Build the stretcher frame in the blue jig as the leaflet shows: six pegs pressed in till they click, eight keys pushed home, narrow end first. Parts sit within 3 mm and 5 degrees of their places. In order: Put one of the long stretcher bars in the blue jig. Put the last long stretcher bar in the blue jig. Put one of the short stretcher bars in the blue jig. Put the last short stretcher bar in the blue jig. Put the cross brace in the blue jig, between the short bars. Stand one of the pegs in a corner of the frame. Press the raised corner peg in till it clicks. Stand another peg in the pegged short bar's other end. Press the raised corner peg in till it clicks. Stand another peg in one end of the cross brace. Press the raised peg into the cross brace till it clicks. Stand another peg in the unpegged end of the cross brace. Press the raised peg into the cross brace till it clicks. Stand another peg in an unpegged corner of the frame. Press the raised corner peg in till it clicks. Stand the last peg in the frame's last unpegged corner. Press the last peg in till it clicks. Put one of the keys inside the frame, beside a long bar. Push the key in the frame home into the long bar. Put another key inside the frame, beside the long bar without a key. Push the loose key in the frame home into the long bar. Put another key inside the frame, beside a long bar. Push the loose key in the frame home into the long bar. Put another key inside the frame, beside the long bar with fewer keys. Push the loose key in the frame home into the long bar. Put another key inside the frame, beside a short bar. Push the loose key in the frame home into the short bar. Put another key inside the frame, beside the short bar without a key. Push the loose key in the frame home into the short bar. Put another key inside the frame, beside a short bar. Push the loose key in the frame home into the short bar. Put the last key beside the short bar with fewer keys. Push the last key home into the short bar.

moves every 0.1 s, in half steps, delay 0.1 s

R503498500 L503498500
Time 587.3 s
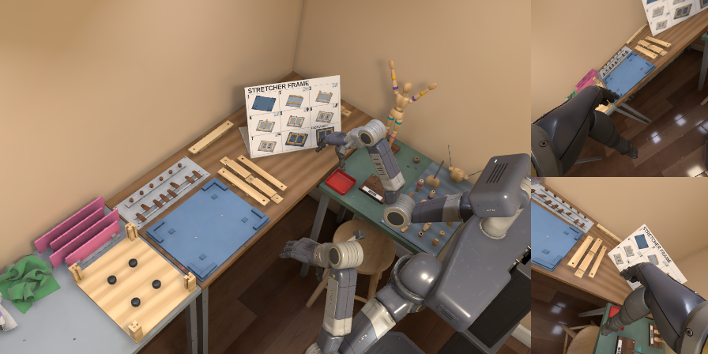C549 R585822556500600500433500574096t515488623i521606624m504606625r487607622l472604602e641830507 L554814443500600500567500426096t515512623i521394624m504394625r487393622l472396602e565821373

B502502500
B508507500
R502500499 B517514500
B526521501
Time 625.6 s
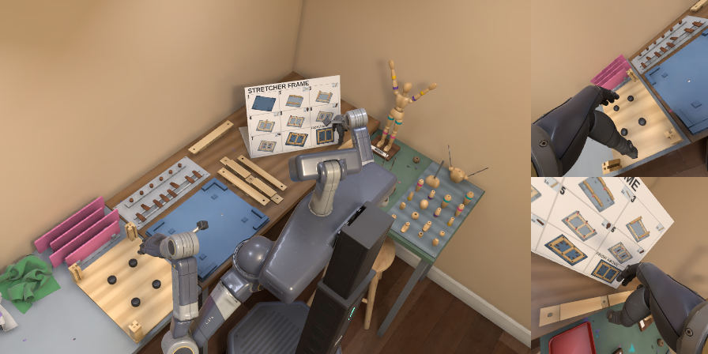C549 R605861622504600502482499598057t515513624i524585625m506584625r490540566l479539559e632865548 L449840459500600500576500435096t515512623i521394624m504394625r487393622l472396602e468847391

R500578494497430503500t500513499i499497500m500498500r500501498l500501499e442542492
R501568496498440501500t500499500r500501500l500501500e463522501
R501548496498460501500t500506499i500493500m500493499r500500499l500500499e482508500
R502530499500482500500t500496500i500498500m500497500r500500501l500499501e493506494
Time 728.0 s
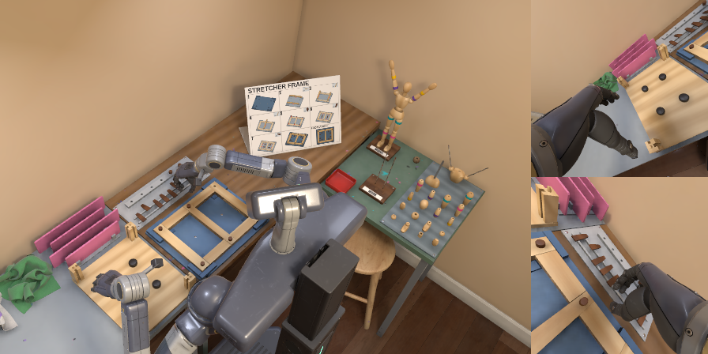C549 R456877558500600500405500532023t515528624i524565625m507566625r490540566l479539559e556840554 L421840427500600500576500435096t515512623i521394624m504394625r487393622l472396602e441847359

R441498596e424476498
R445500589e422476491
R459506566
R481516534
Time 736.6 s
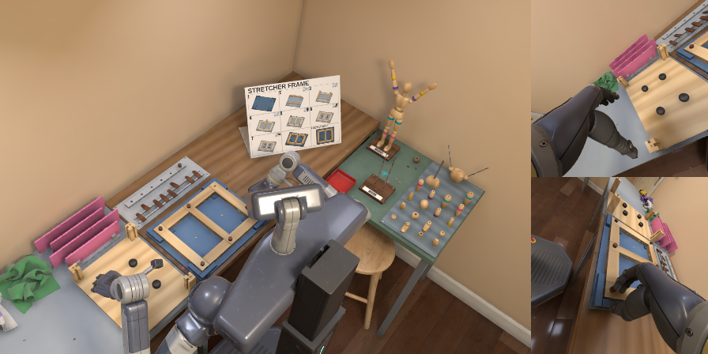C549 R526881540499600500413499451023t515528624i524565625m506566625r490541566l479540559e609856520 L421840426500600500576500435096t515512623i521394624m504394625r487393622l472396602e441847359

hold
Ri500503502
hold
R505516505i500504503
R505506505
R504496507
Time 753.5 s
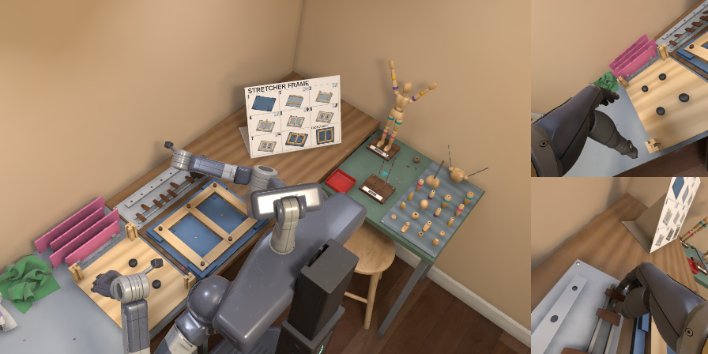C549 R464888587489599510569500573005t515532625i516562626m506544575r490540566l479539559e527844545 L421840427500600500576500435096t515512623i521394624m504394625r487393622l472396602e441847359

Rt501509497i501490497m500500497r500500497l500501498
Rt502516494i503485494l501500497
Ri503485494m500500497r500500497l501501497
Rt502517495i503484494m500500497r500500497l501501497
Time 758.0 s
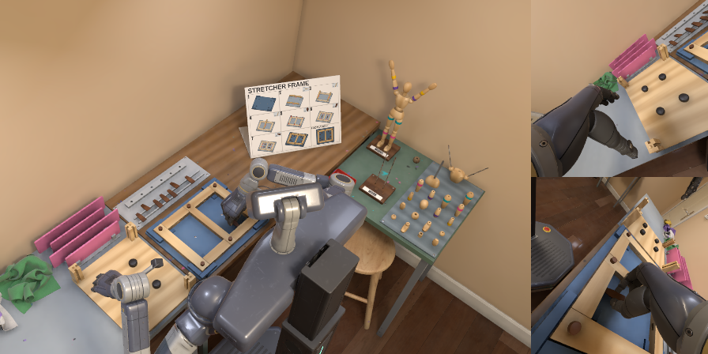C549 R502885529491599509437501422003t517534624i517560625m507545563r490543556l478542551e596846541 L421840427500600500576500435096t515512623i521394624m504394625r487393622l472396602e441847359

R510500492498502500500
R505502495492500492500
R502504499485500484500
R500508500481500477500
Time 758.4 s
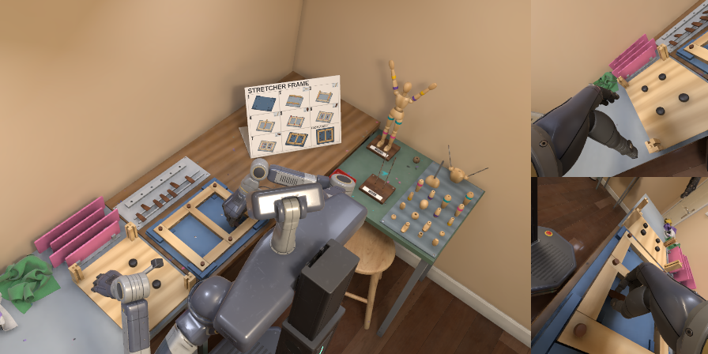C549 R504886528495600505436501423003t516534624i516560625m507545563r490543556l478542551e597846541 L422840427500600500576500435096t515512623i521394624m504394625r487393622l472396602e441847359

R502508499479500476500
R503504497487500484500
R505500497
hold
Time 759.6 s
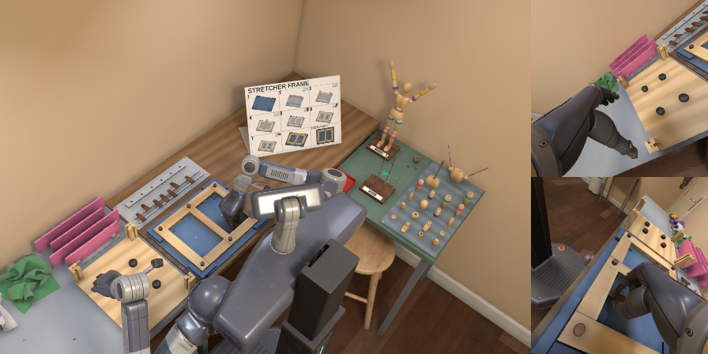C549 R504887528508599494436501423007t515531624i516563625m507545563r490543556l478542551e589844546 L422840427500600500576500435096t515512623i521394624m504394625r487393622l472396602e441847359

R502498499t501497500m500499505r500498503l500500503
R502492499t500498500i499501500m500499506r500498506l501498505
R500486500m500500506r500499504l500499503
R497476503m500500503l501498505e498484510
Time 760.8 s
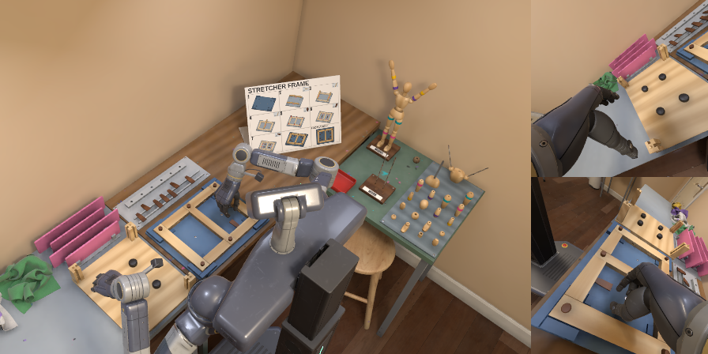C549 R500882537517598496435508424012t515528624i515566626m506543573r490541565l478539560e582837552 L421840427500600500576500435096t515512623i521394624m504394625r487393622l472396602e441847359

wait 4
R500500498
hold
hold
hold
R502514499
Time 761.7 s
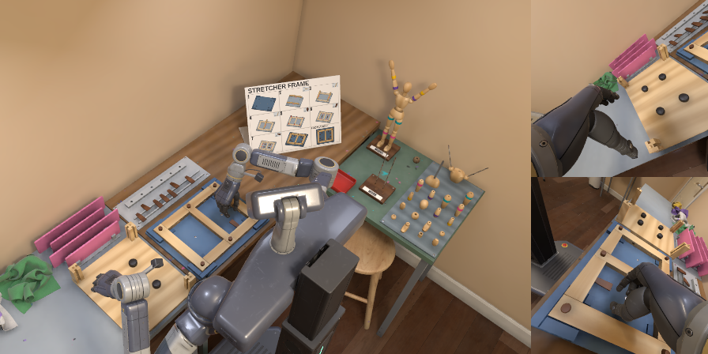C549 R500882537517598496435508424012t515528624i515566626m506543574r490541566l478539560e581837552 L421840427500600500576500435096t515512623i521394624m504394625r487393622l472396602e441847359

R505528497
R510522494500500498500
R515506489
R516500485
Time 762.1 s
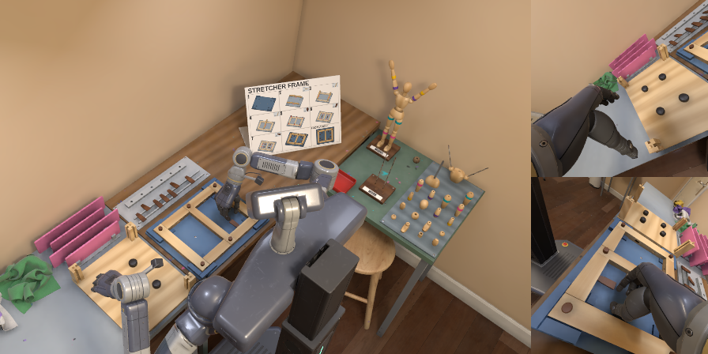C549 R501886537518598496435509425012t515528624i515566626m506543574r490541566l478539560e582839551 L421840427500600500576500435096t515512623i521394624m504394625r487393622l472396602e441847359

R516500485
R518500484
R521500483e516496496
R517500484
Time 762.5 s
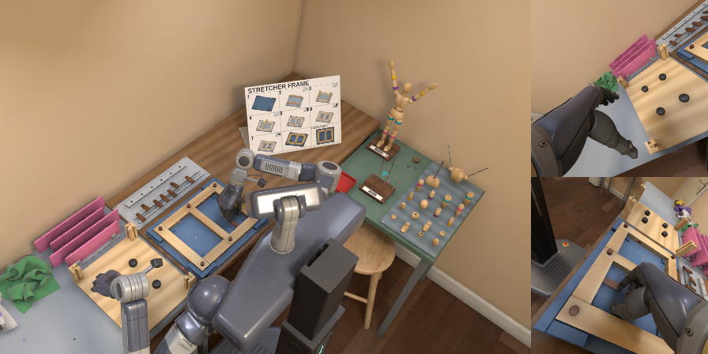C549 R503886535517598497434509425012t515528624i515567626m506543574r490541566l478539560e585840550 L421840427500600500576500435096t515512623i521394624m504394625r487393622l472396602e441847359

R511498488
hold
hold
R499500498t500499500i501499499
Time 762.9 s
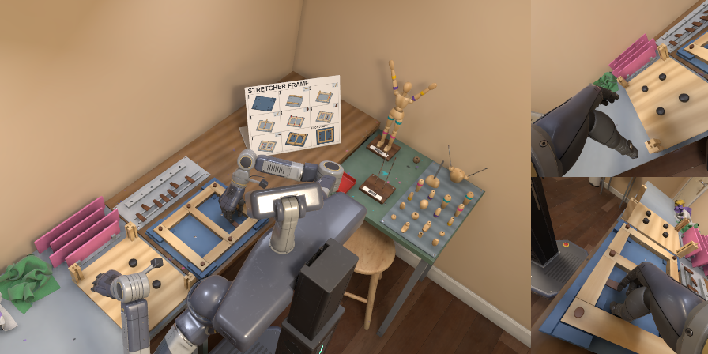C549 R505886534517598497434509425012t515528624i515567626m506543574r490541566l478539560e586839549 L421840427500600500576500435096t515512623i521394624m504394625r487393622l472396602e441847359

R491498504500498500500
R491486504
R491472502500498502500
R465464500501498504500
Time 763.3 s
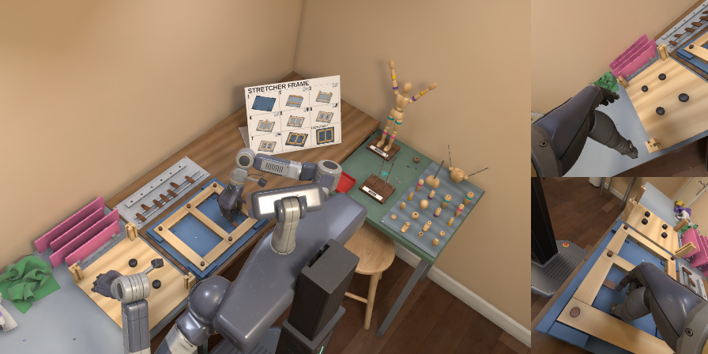C549 R503884535517598497435509425013t515527624i516566625m506543574r490541566l478539560e585839550 L422840427500600500576500435096t515512623i521394624m504394625r487393622l472396602e441847359

R433462498504500507500i499501501
R407476493506500510500e426484525
R390492493507500512500e412488521
R384498494507500514500e406494514
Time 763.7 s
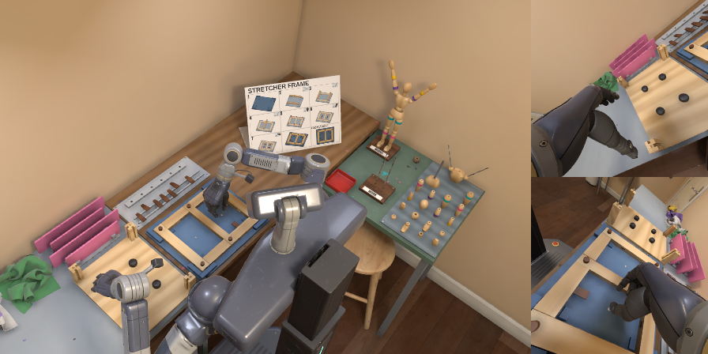C549 R486878534512599500435507425013t515527624i515567626m506543574r490541566l478539560e573835554 L421840427500600500576500435096t515512623i521394624m504394625r487393622l472396602e441847359

R385498492505498514500e403494507
R386498492505498514500
R384500494507500514500
R384500494507500514500
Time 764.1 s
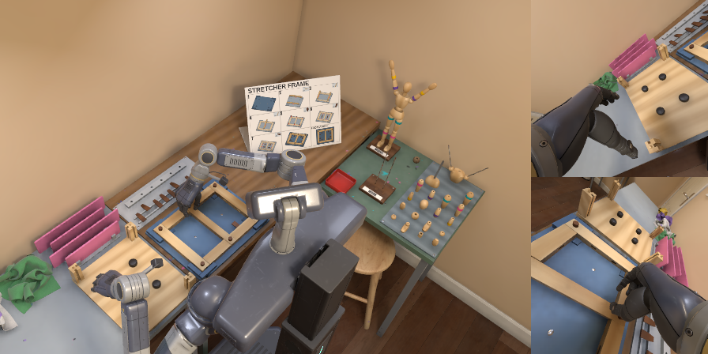C549 R460878533502600503435504424013t515527624i515567626m506543574r490541566l478539560e552834556 L421840427500600500576500435096t515512623i521394624m504394625r487393622l472396602e441847359

R384500494507500514500e406490479
R386500494507500514500e406486472
R388500495507500512500e406484464
R394502496507500512500
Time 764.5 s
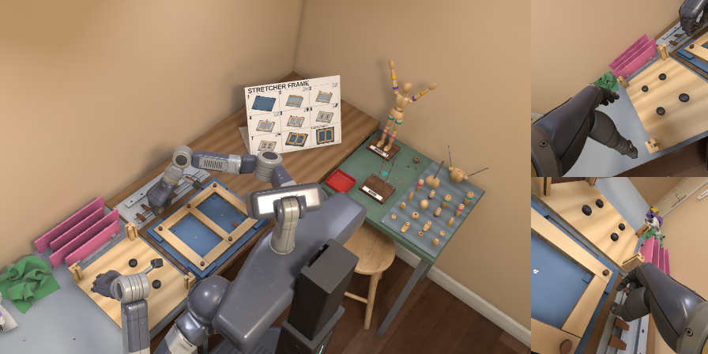C549 R434878532494599508435502424013t515527624i515567626m506543574r490541566l478539560e531832552 L421840427500600500576500435096t515512623i521394624m504394625r487393622l472396602e441847359

R410506496505500512500
R447516499504500509500
R481524501
R500518502
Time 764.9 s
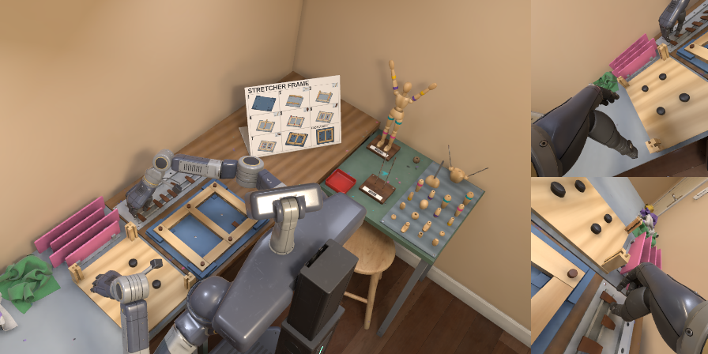C549 R417881531488599511435500424013t515527624i515567626m506543574r490541566l478539560e515831543 L421840426500600500576500435096t515512623i521394624m504394625r487393622l472396602e441847359

hold
hold
hold
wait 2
R503498503
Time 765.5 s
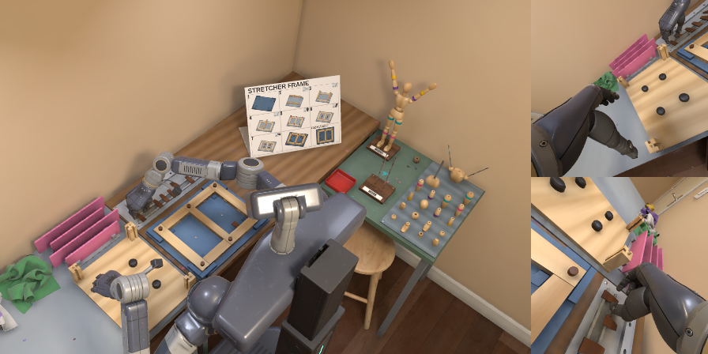C549 R417883531487599511435500424013t515527624i515567626m506543574r490541566l478539560e515832542 L421840427500600500576500435096t515512623i521394624m504394625r487393622l472396602e441847359

hold
R504498501
hold
hold
R502512499
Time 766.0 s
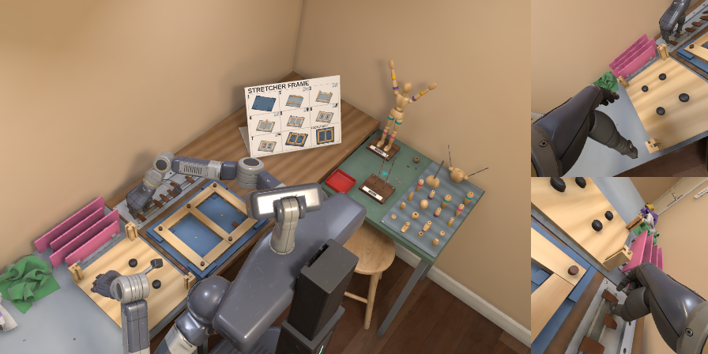C549 R417882531487599511435500424013t515527624i515567626m506543574r490541566l478539560e515832543 L421840427500600500576500435096t515512623i521394624m504394625r487393622l472396602e441847359

R502526499502502500500
R502526499
R504518501
R504510501
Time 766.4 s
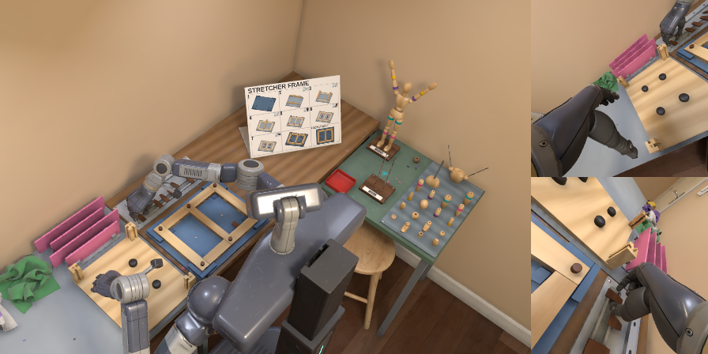C549 R417886531487598512434501425013t515527624i515567626m506543574r490541566l478539560e515834542 L421840427500600500576500435096t515512623i521394624m504394625r487393622l472396602e441847359

hold
hold
Rt500504500i500494500
Rt500505500
Rt501505500i501493500
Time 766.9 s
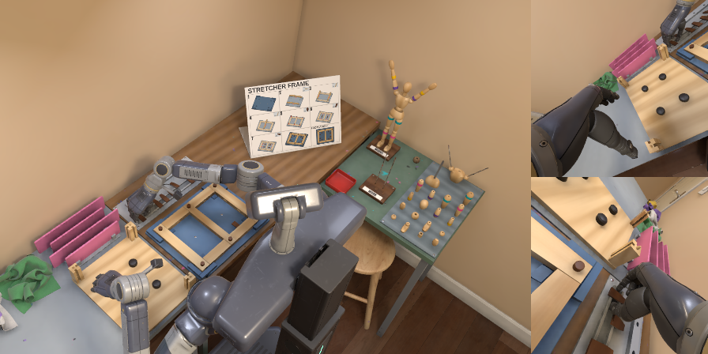C549 R417888531487598512434501425012t514527624i515566626m506543574r490541566l478539560e515835542 L421840427500600500576500435096t515512623i521394624m504394625r487393622l472396602e441847359

Rt501505500i501493500
Rt501504500i501493500
Rt501504499i501494498
Rt501510497i502489496m500500497r500500498l501500498
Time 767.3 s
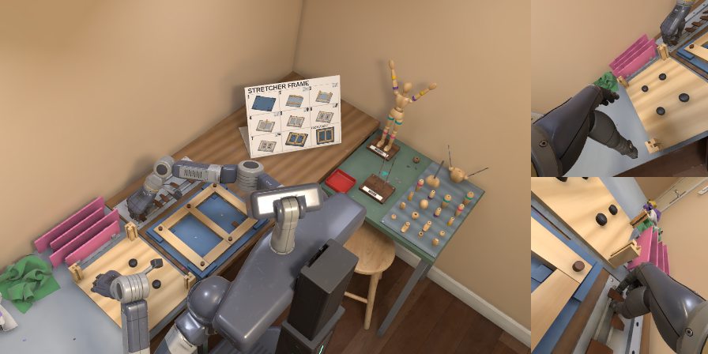C549 R417888531487598512434500425005t515531625i516560627m506543574r490541566l478539560e515835542 L421840427500600500576500435096t515512623i521394624m504394625r487393622l472396602e441847359

Rr500500497
Rt501508497i501493497m500500497l501500497
Rm500500497r500500497
Rm500500497r500500497l501500498
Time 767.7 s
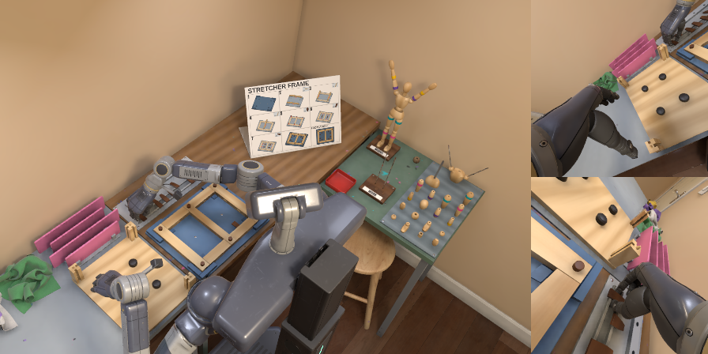C549 R417888531487598512434501425004t515532624i516559626m506544572r490540563l479539557e515835542 L421840427500600500576500435096t515512623i521394624m504394625r487393622l472396602e441847359

R502492499m500500497l500500498
R502484499m500500497r500500497l500500498
R504476499498500500500
R510470500497500497500m500500497r500501497l500501498
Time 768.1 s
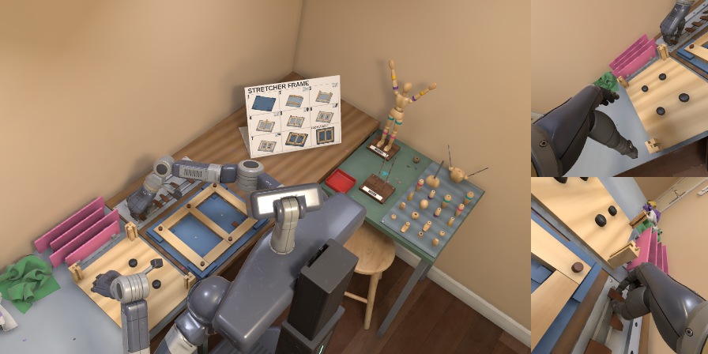C549 R417887531487598512434500425005t515532624i516559625m506544568r490540560l479539555e515834542 L421840427500600500576500435096t515512623i521394624m504394625r487393622l472396602e441847359

R536464495495500495500e519482521
R565462487492500490500e543484534
R591474482489500487500m500501498r500501499l500501499e563498538
R606490479487498486500t501509498i501491497l500501499e574512535
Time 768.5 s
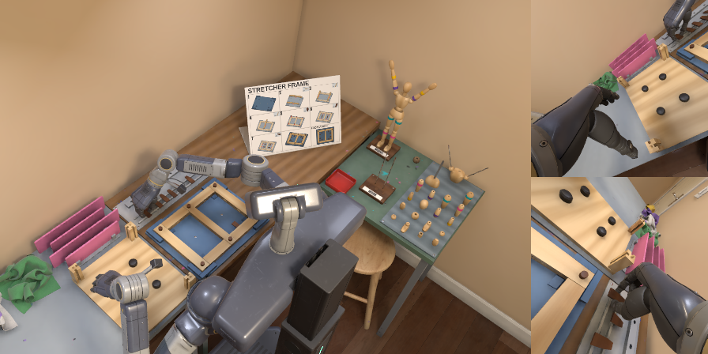C549 R424880530491599508434501425005t515532624i516559625m506544565r490541558l478540553e520831546 L421840427500600500576500435096t515512623i521394624m504394625r487393622l472396602e441847359

R613498479485498484500t501511497i501489496m500501498r500501499l500501499e577516530
R611500478485500484500t502513497i502488496r500501499l500501499e577518523
R598510479487500484500t502515496i503486496e568520515
R581520483491498487500t502516495i503485495e554524505
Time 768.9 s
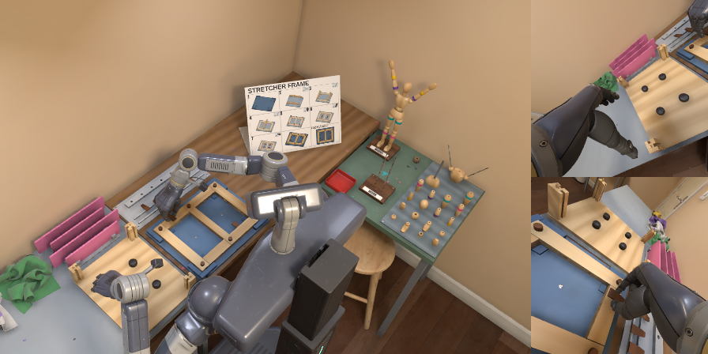C549 R445878525501600500435500424005t515532624i516559625m506545563r490542557l478542552e538834554 L421840427500600500576500435096t515512623i521394624m504394625r487393622l472396602e441847359

R546524489494498492500t502516495i503483494e529520499
R513526497t501513496i501485495e507514496
R497520503t502511496i501487495e495508497
R492512506t501506498i500492497e492502498
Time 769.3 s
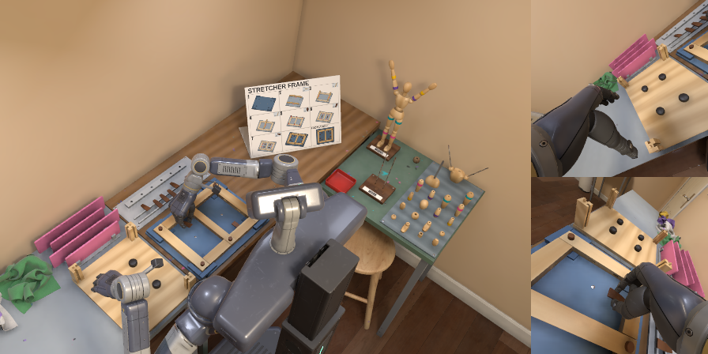C549 R459883522508600494435500424004t515533624i517559626m506545563r490543556l478542551e546838554 L422840427500600500576500435096t515512623i521394624m504394625r487393622l472396602e441847359

hold
Rt501508498i500493498
hold
hold
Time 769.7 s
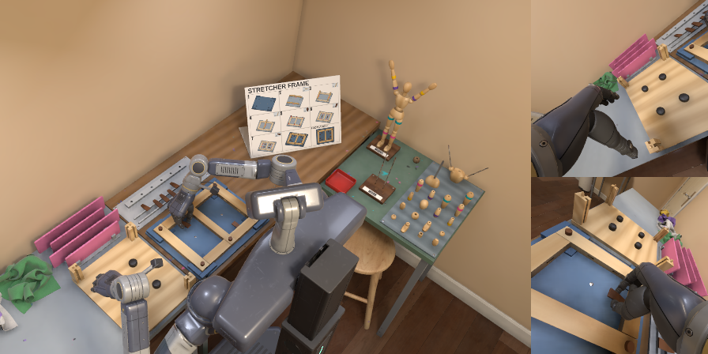C549 R458885523508599494435501424005t515531624i516559625m506545563r490543556l478542551e545839554 L421840427500600500576500435096t515512623i521394624m504394625r487393622l472396602e441847359

hold
hold
hold
R500498498
hold
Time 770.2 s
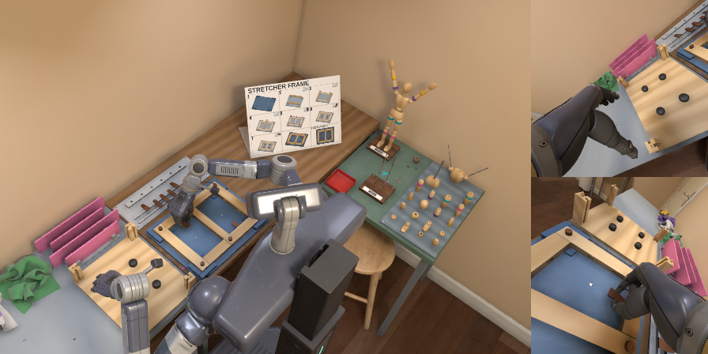C549 R458885523508599494435501424005t515532624i516559626m506545563r490543556l478542551e545838554 L421840427500600500576500435096t515512623i521394624m504394625r487393622l472396602e441847359

hold
R502500500
hold
R500500502
R495502503
R491502504500500502500
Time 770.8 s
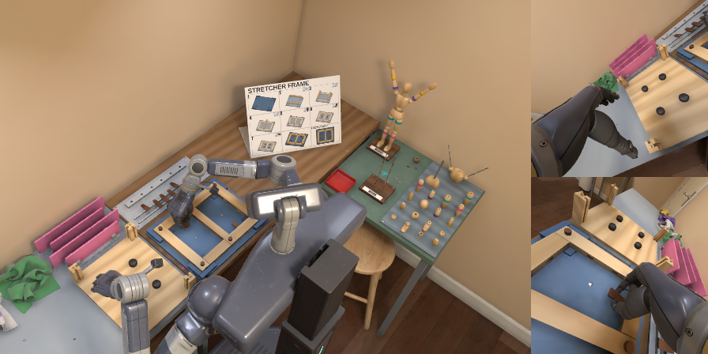C549 R457885523508599494435501424005t515532624i516559626m506545563r490543556l478542551e544838554 L421840427500600500576500435096t515512623i521394624m504394625r487393622l472396602e441847359

R492500506
R497500505505500505500
R500502502511500513500
R502506499517500521500
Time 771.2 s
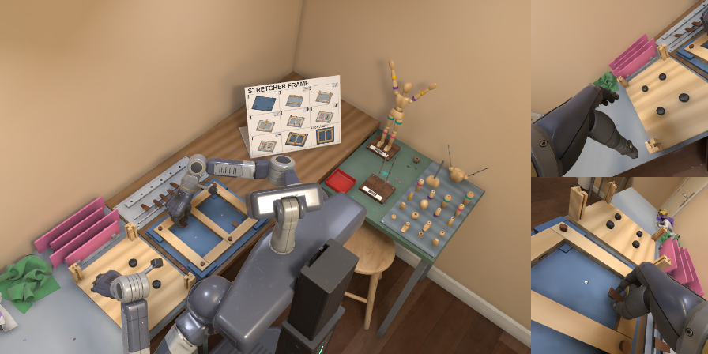C549 R455886525505600496435500424005t515532624i516559626m506545563r490543556l478542551e543839553 L421840427500600500576500435096t515512623i521394624m504394625r487393622l472396602e441847359

R504508499521500524500
R504506501518500519500
R502502500508500510500
Rt500508498i502490497
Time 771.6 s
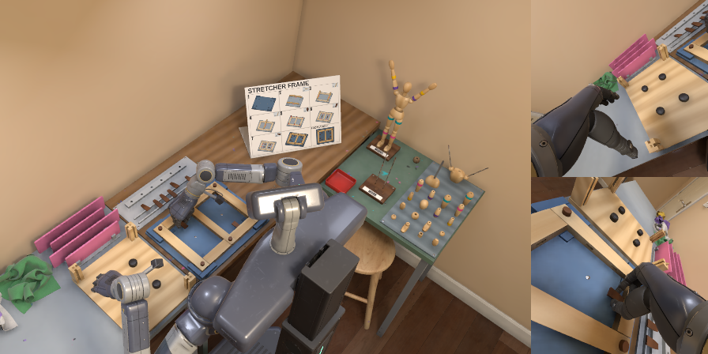C549 R455887525490599509435501424005t516532624i516559626m506545563r490543556l478542551e550841554 L422840427500600500576500435096t515512623i521394624m504394625r487393622l472396602e441847359

Rt500510497i502488496
Rt500512496i502487495
Rt500506499i501493498
Rt500500501i500501500
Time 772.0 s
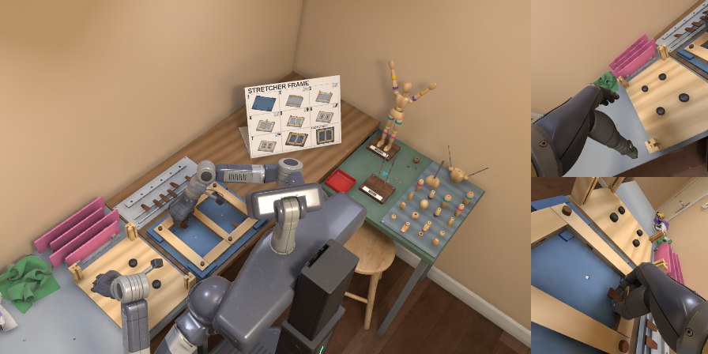C549 R455887525490599509435500424005t516532624i516559625m506545563r490543556l478542551e551842553 L421840427500600500576500435096t515512623i521394624m504394625r487393622l472396602e441847359

Rt500498500i500502500
Rt500498499i499503500
Rt500497499i499504500
R504498499t500496500i499507500m500500502r500499502l500499501
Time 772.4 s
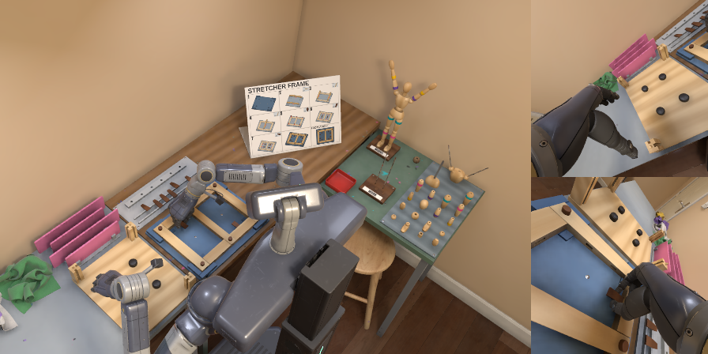C549 R455887525490599509435500424008t516530624i516561626m506545563r490543556l478542551e551842553 L421840427500600500576500435096t515512623i521394624m504394625r487393622l472396602e441847359

Rt499498501i499507500m500501504r500499504l501497503
Ri500504500m500500505l500499503
R502496499i500500499m500498508r500499507l501499505
R502492499i500498500m500498506r500499505e499490504
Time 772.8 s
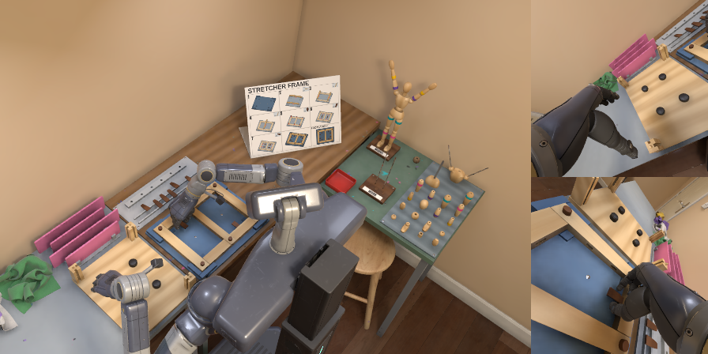C549 R456887525490599509435500424015t515527625i515568626m506545567r490541560l478540554e551842554 L421840427500600500576500435096t515512623i521394624m504394625r487393622l472396602e441847359

R503482497r500499505l501499504
R507470496m500500502
R518470492502502500500m500500502
R536482488507502498500l500500501
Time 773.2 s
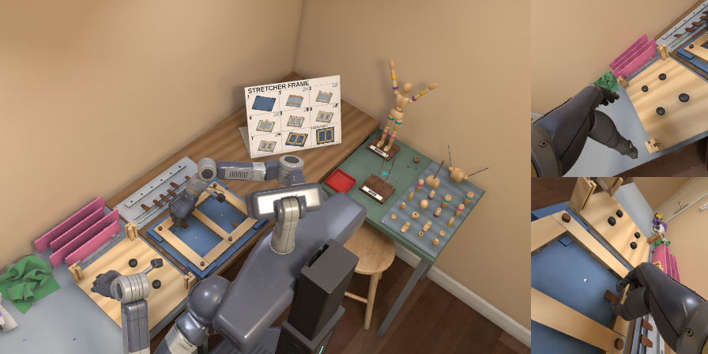C549 R456882524490599509435500424013t515527625i515567626m507543573r490540566l479539559e551839554 L421840427500600500576500435096t515512623i521394624m504394625r487393622l472396602e441847359

R544496490510500494500
R540504496510500494500
R527508499507500496500
hold
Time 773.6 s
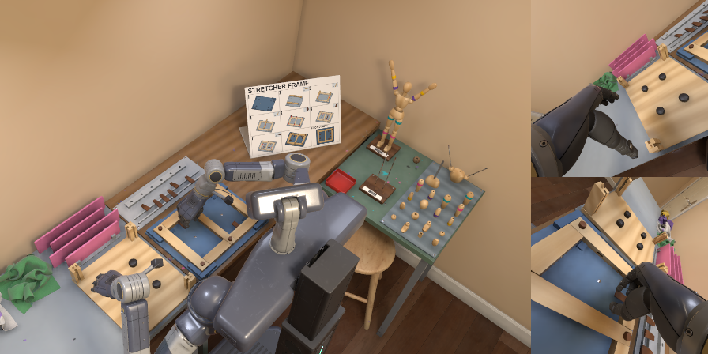C549 R465882523493598516435508425013t515527625i515566626m507543574r490540566l479539559e557837556 L422840427500600500576500435096t515512623i521394624m504394625r487393622l472396602e441847359

R504500501
Re500492502
hold
hold
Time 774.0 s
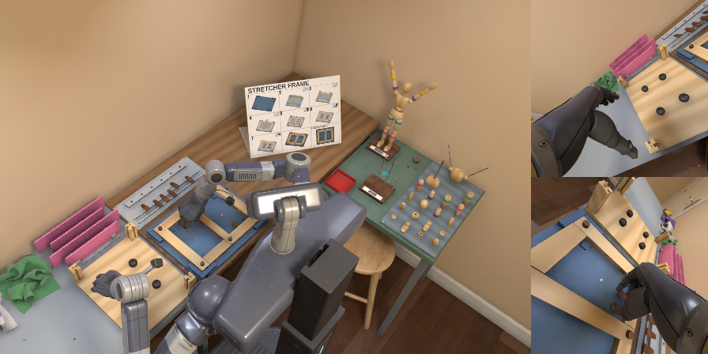C549 R465882523494598517435509424013t515527625i515566626m507543574r490540566l479539559e557836556 L421840427500600500576500435096t515512623i521394624m504394625r487393622l472396602e441847359

R502516499
R500528498
R495520505
R489506510502500500500
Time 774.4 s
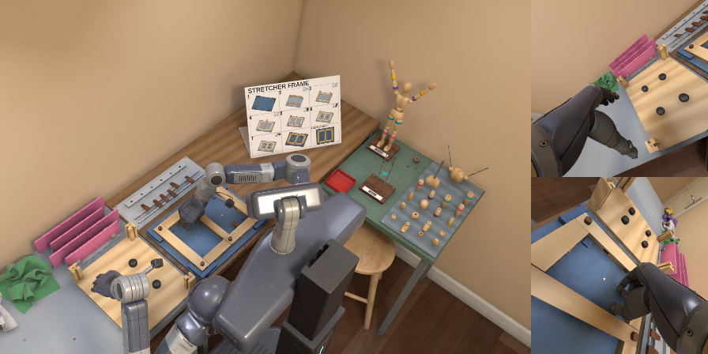C549 R465885523494598516435508425013t515527625i515566626m507543574r490540566l479539559e558838555 L421840427500600500576500435096t515512623i521394624m504394625r487393622l472396602e441847359

R487500511
R487498511
R484498513
R484500515i499501500
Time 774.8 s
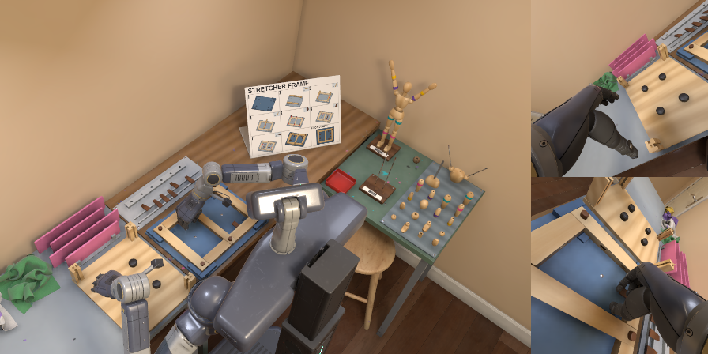C549 R463886525494598517435509424012t515527625i516566626m507543574r490540566l479539559e555838555 L422840426500600500576500435096t515512623i521394624m504394625r487393622l472396602e441847359

hold
R496498507
Ri498502500
hold
Ri498502500
R504498499
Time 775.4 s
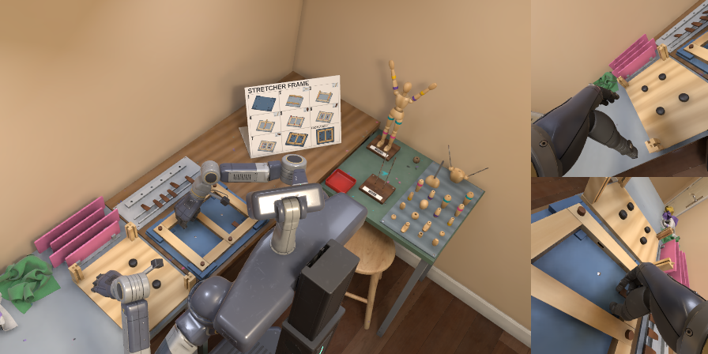C549 R461887526494598517436509424012t515527625i516566625m507543574r490540566l479539559e554838555 L422840427500600500576500435096t515512623i521394624m504394625r487393622l472396602e441847359

R510494492i497503500
R510484492
R500472500i499501500e496480507
R470462513498500501500i500499500e472478505
